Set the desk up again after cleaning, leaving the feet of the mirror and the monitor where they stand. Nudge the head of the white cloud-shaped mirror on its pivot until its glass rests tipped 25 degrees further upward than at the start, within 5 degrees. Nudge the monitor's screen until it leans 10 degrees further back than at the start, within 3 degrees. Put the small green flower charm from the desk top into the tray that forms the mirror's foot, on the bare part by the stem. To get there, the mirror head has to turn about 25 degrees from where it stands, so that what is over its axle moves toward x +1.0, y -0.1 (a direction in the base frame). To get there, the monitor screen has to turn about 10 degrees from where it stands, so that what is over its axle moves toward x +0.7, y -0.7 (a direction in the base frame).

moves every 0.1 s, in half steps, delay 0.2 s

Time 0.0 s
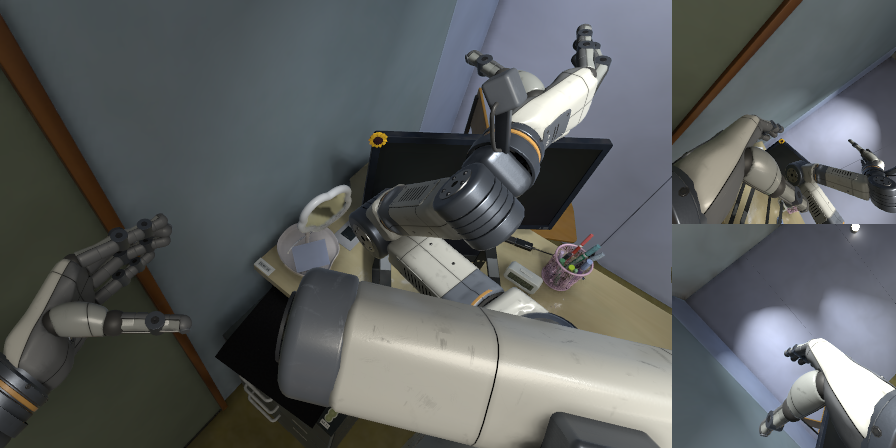C554 R558564360495505600597477506096t515488623i521606624m504606625r487607622l472604602e526626344 L464590303592506538538496408096t515512623i521394624m504394625r487393622l472396602e445652247

hold
Rt500499499i500502499
Rt500492497i500509496m500505498r500503499
Rt498485492i500514492m500514492r500510495l499505497
Rt499481488i500521486m500516489r500514491l499511492
Rt499484487i500518485m500515488r500519485l498517485
Rt500491492i500511489m500512490l499513488
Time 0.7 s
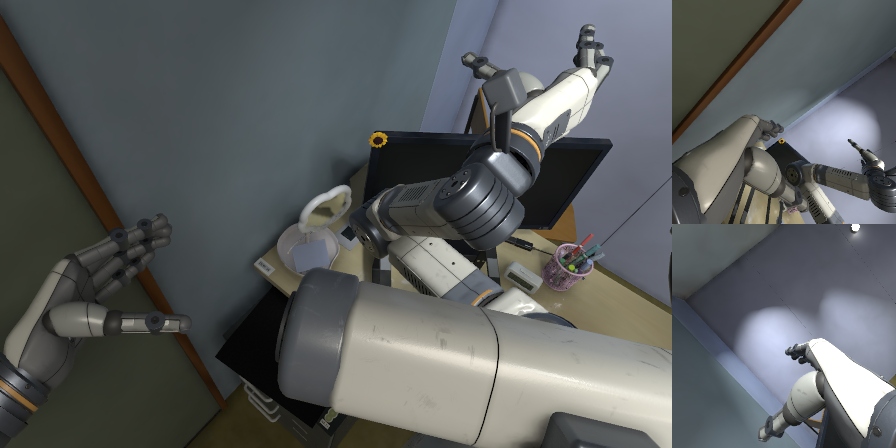C554 R558564360495505600597477506096t514473616i521619618m504619618r487616617l471610599e526626344 L464590303592506538538496408096t515512623i521394624m504394625r487393622l472396602e445652247

Rt501496495r500509493
Rr500504497l499505494
Lt500499500i500501500m500501500r500501500l500501500
R502508508499500504500 L502508510t500489501i500512501m500512500r500512500l500509505
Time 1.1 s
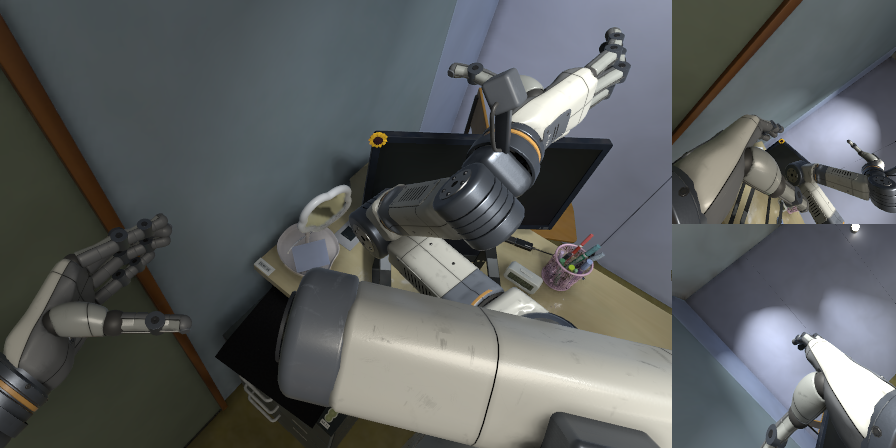C554 R558564360495505600597477506096t514464607i521630607m504630609r487630605l470622587e526626344 L464590303592506538538496408096t515512623i521394624m504394625r487393622l472396602e445652247

R505520519501500510500 L508520523502498500500t500488501i500514501r500512500l500508504
R507538535501498518500 L512534540502494500500t500486501i500513500m500512500r500512500
R508554549498498525500 L518544555502494500500t500487500i500512500m500512500r500512500l501511503
R511566559498498532500 L520552563502494500500t500488500i500512500m500512500r500512500l500513502e530532488
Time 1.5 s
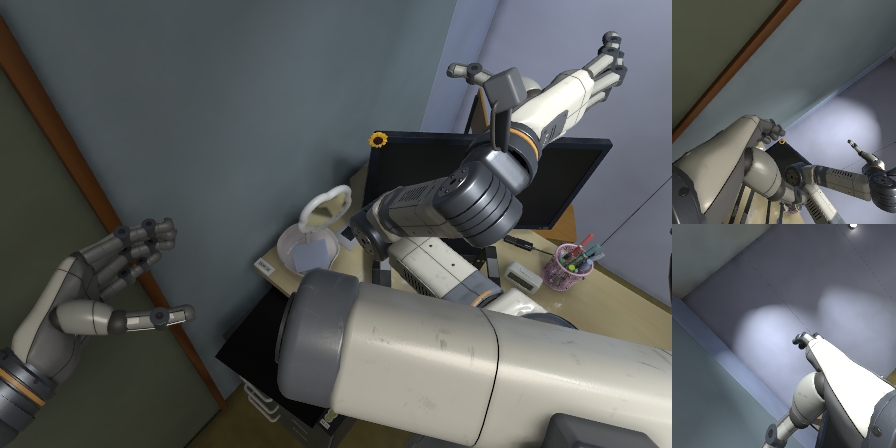C554 R559567363495505600598482506096t515464606i521630607m504631608r487631604l469625583e527632343 L465593306592506539539497408080t515501624i521407625m504405625r487404622l472404607e449656248

R514572563498498533500 L521556565502492500500t500488500i500512500m500512500r500512500l500512501e526530481
R513576561499498535500 L519558567502490500500t500489500i500512500m500512500r500512500l500507499e521526478
R512574557499498535500 L521554565504492501500t500490500i500505500m500512500r500512500l500508499e521522486
R513578552499498535500 L521556565504492501500t500492500i500505500m500505500r500505500l500503500e517518487
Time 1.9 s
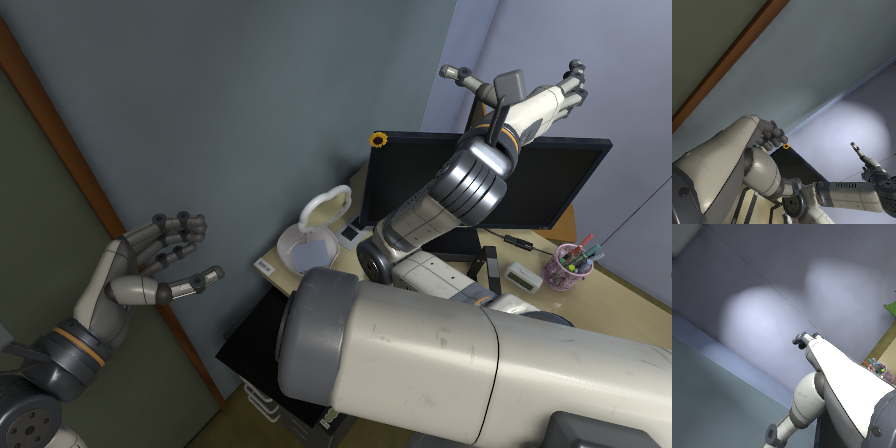C554 R561582376492505600600505508096t515464606i521630607m504631608r487631604l469625583e531647337 L469605320590505544544498410049t515486625i521423625m504420625r488420622l473420610e455662245

R513580550499498535500e525550467 L519558567502492500500t500497500i500503500m500504500r500504500l500504500e519514493
R514580546499498535500e539546474 L519556565502490500500t500501500i500501500m500501500e514510497
R515580542497498536500e543544475 L521554565502490500500t501492498i500505499m500504499e506504499
R514582538497498536500e546542472 L521556565502492500500t500498500i500501500m500501500e503502503
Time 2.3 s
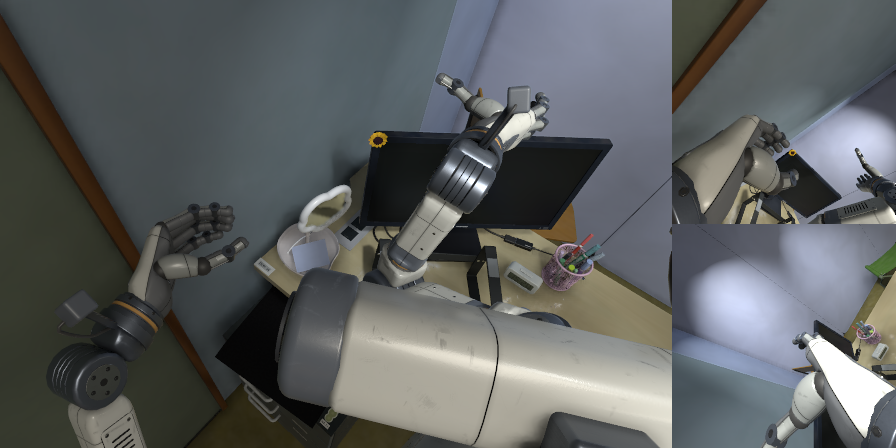C554 R564601389489503599593534509096t515464606i521630607m504631608r487631604l469625583e537658329 L474619337587504550550501413034t515478625i521429625m504429625r488429622l473426609e459665244

R513584536499500535500e556542467 L519556565504492499500t500491498i500505499m500502499e502498510
R513586534499500535500e563540465 L519556567504492499500t499503500i500499500m500499500e500494515
R514588530499498535500e565536463 L521554567502492500500e492488518
R514590523497498536500e563532457 L521554567502490500500t500505501i500497501e487482524
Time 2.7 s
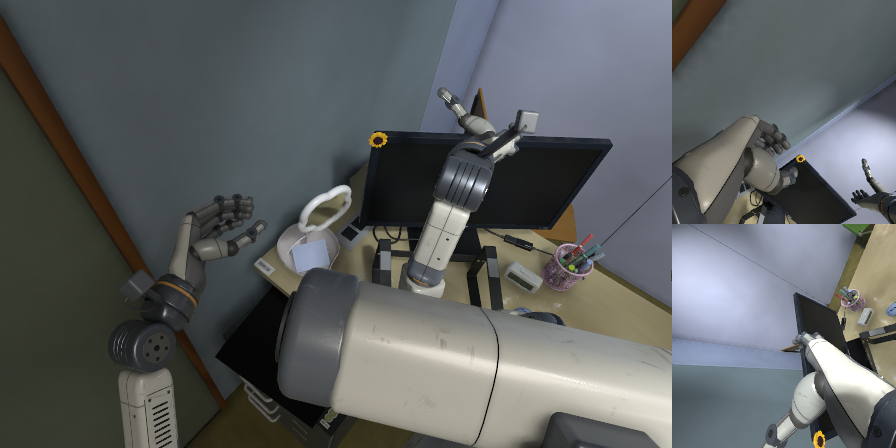C554 R567617396488501599583555510096t515464606i521630607m504631608r487631604l469625583e549667323 L478629350584503554554503416025t515472623i521433625m504431625r488430622l473427609e459665246

R514588521496498534500e543526452 L519554565502490500500e487478530
R513588519498498533500e515522447 L517556566502492500500e502482539
R512590515499498535500e496520445 L517556566502492500500e524492547
R511592512499498535500e491516449 L517554566502490500500
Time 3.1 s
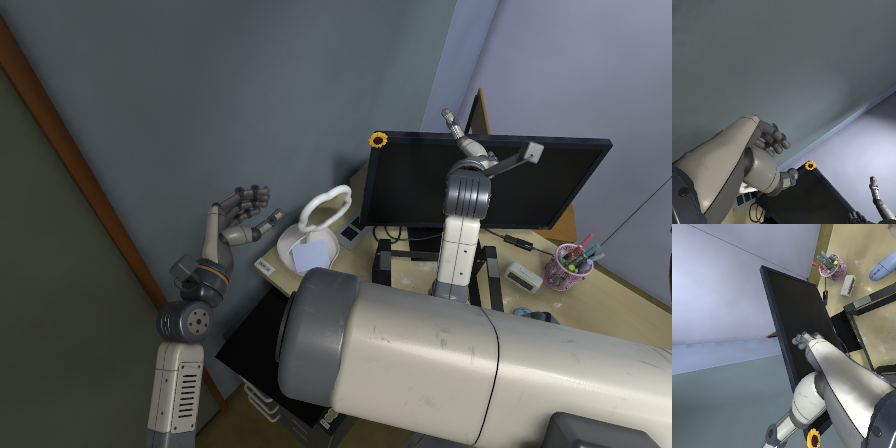C554 R570639402486499599563577510096t515464606i521630607m504631608r487631604l469625583e558674312 L482643367580501559559505420032t515477624i521430626m504430625r488430622l473427609e458661253

R512592507498498533500e493512450 L516550564502490501500
R514590505498498532500e497510455 L514544554502494501500e566500549
R511582503497498530500e501506463 L510532539502496500500e546494536
R509566502498498523500e503504472 L505520521e524494521
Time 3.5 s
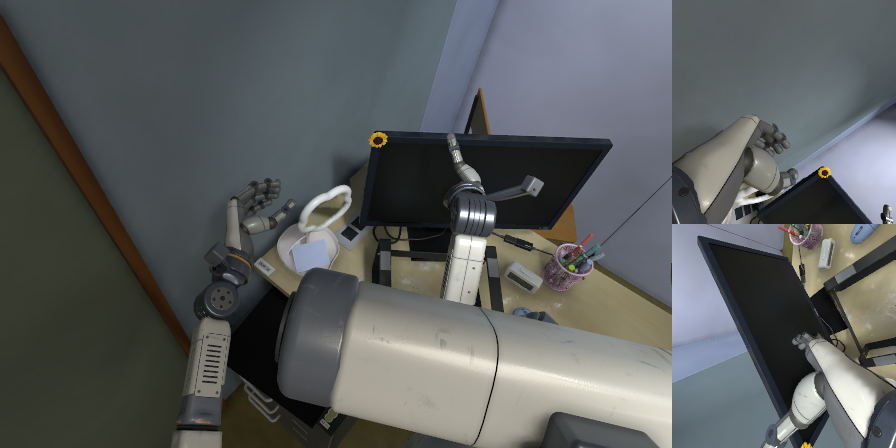C554 R572656404485496599543590510096t515464606i521630607m504631608r487631604l469625583e557677301 L486653379577501563563506423032t515477624i521430626m504430625r488430622l473427609e470661264

R506546500498500517500e502504483 L502508510
R504526499500500508500
hold
hold
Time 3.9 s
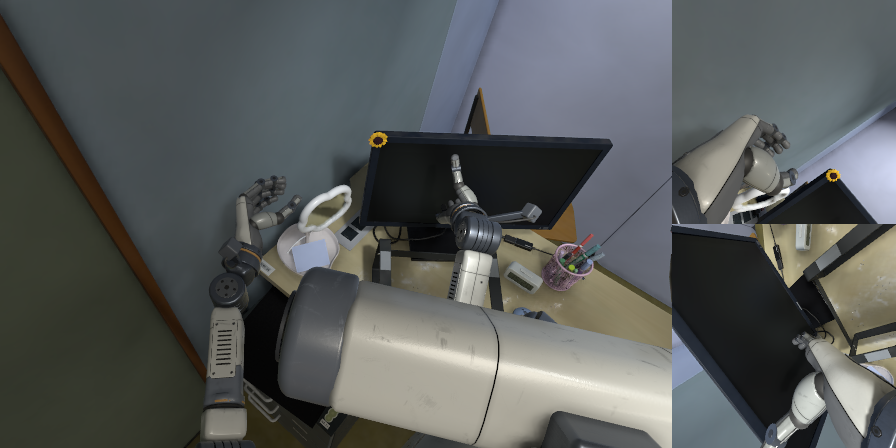C554 R574669404485495599528595509096t515464606i521630607m504631608r487631604l469625583e557677297 L487656383576500564564506424032t515477624i521430626m504430625r488430622l473427609e473660267

R498498500498500500500
hold
R500500500500500500500
R500508500e502508500 L500508500e500510498
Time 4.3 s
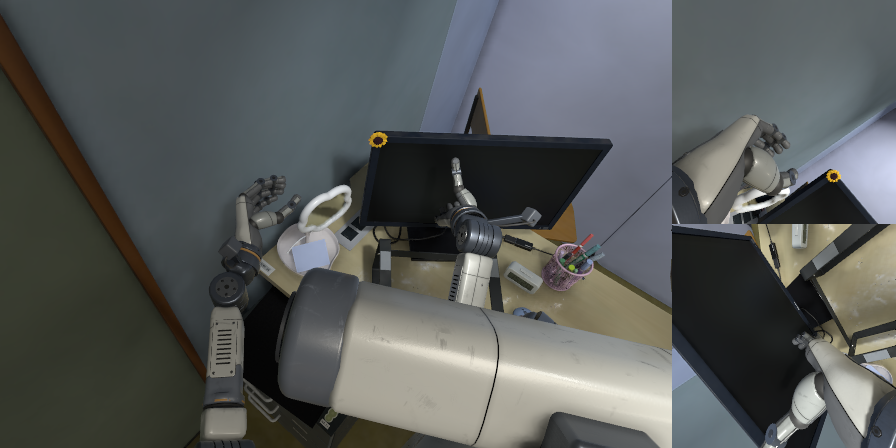C554 R574669404485495599528596509096t515464606i521630607m504631608r487631604l469625583e557677297 L487656383576500565564506424032t515477624i521430626m504430625r488430622l473427609e473660267

R500524500e500522500 L500522500e500524498
R500538500e500536500 L500538500e502538500
R500548500e500542498 L500548500e506544500
R500552500e499542496 L500552500e511546501
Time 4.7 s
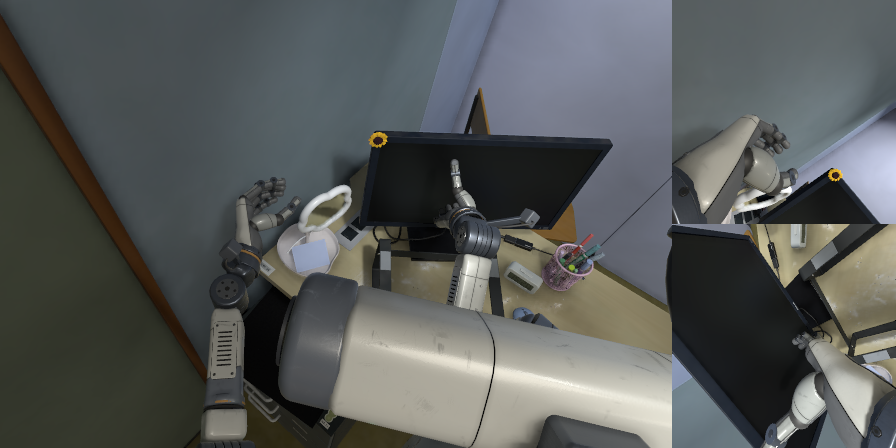C554 R574674404485495599528596509096t515464606i521630607m504631608r487631604l469625583e557682297 L487661383576500565564506424032t515477624i521430626m504430625r488430622l473427609e473665267

R500546500e500542498 L500546500e506544500
R500544500e500542498 L500546500e502544500
R500542500e500542500 L500542500e498542500
R500542500e500542500 L500542500e500542500
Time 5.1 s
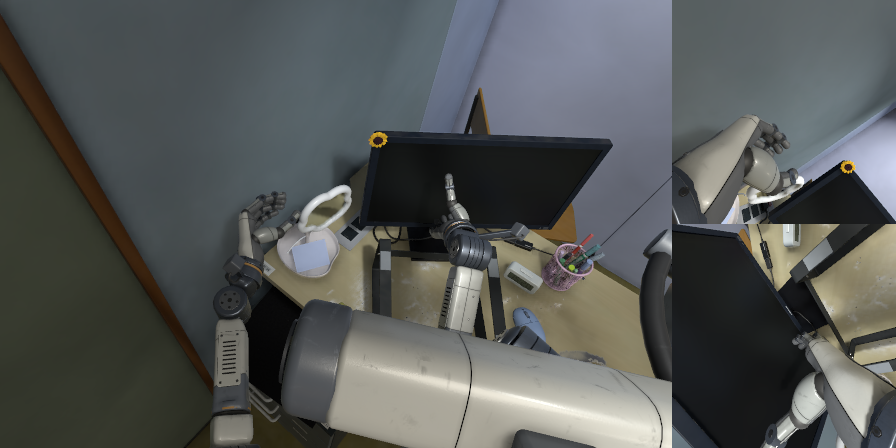C554 R574683404485495599528596509096t515464606i521630607m504631608r487631604l469625583e557691296 L487670383576500565564506424032t515477624i521430626m504430625r488430622l473427609e475674267

R500540500e500540500 L500540502e500540500
R500538500e500540502 L502538501e498540500
R500540500e500540500 L500538500e498540499
R500534500e500540502 L498534500e495540497
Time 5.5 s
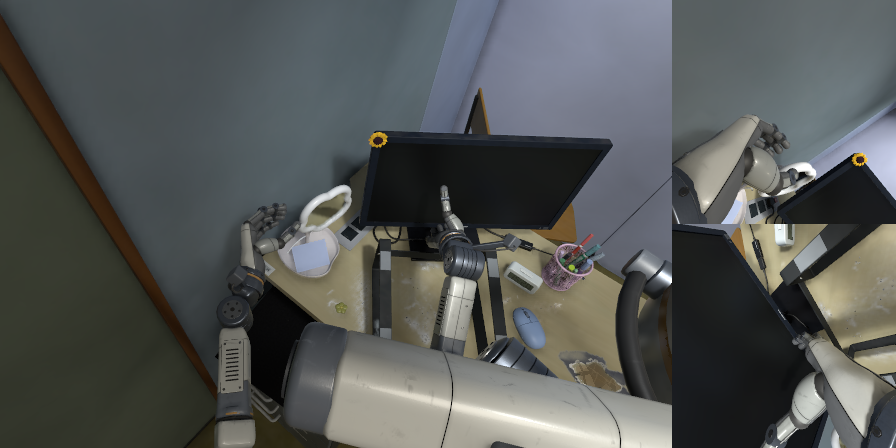C554 R574694404485495599528596509096t515464606i521630607m504631608r487631604l469625583e557700296 L487681383576500564564506424032t515477624i521430626m504430625r488430622l473427609e475683267

R500524500e501538506 L500524500e489536497
L500510500e491518498
hold
R500500500
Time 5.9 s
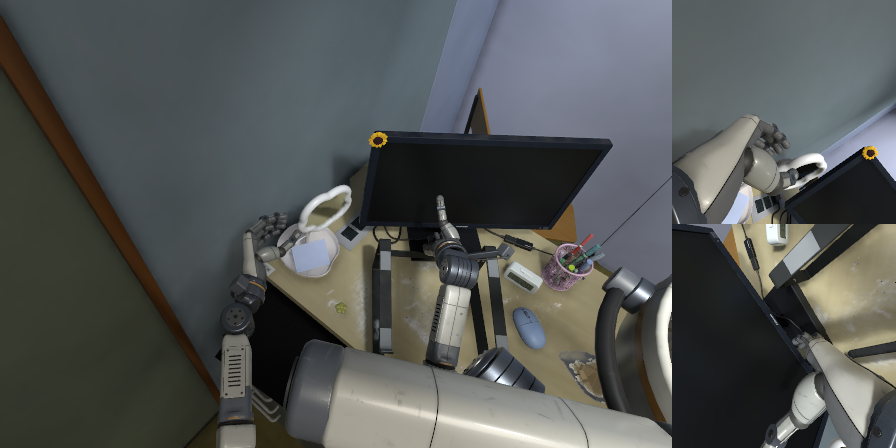C554 R574699404485495599528596509096t515464606i521630607m504631608r487631604l469625583e558707297 L487686383576500565564506424032t515477624i521430626m504430625r488430622l473427609e473690267

R500504500
hold
hold
Le487496497
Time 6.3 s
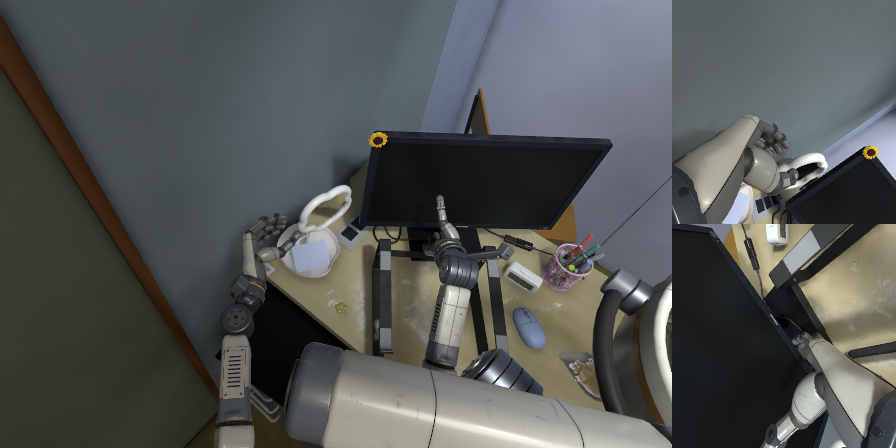C554 R574699404485495599528596509096t515464606i521630607m504631608r487631604l469625583e558707297 L487686383576500565564506424032t515477624i521430626m504430625r488430622l473427609e473690267

L502500500e477492498
Le475490498
L500500500e479490499
Le482490501
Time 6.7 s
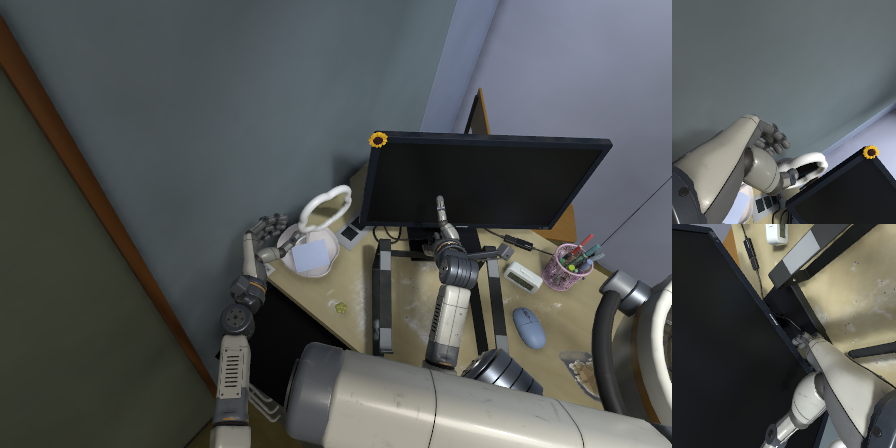C554 R574699404485495599528596509096t515464606i521630607m504631608r487631604l469625583e558707297 L487686383576500565564506424032t515477624i521430626m504430625r488430622l473427609e469688266

Le484490500
hold
Le488492501
hold
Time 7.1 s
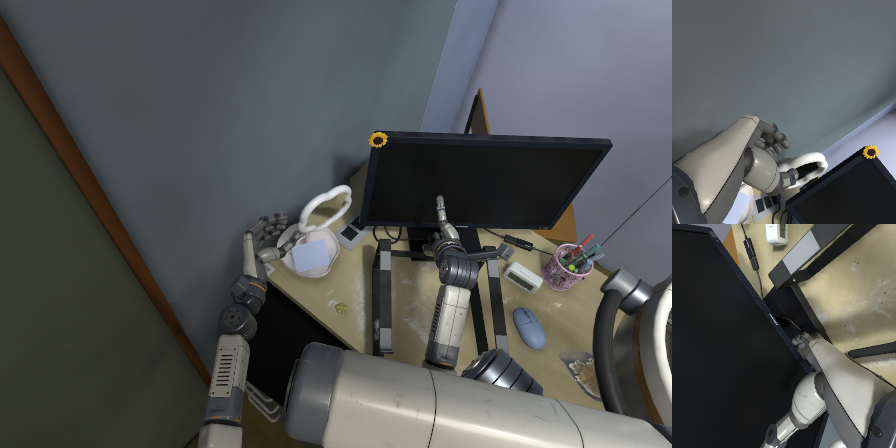C554 R574699404485495599528596509096t515464606i521630607m504631608r487631604l469625583e558707297 L487686383576500565564507424032t515477624i521430626m504430625r488430622l473427609e466687266

Le488490501
L505500503
L513502509
L520500515502500501500
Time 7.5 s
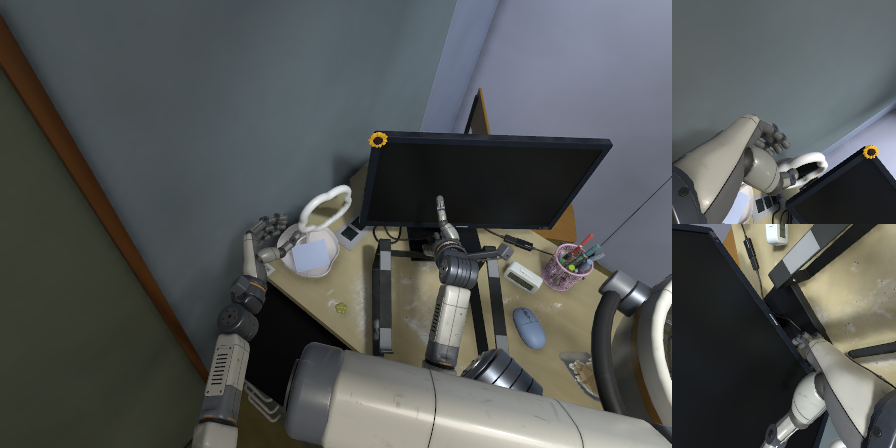C554 R574699404485495599528596509096t515464606i521630607m504631608r487631604l469625583e558707297 L487686383576500565564507424032t515477624i521430626m504430625r488430622l473427609e464685267

L526500520503500503500
L528502522503500503500
L528502522
L526500520502500501500
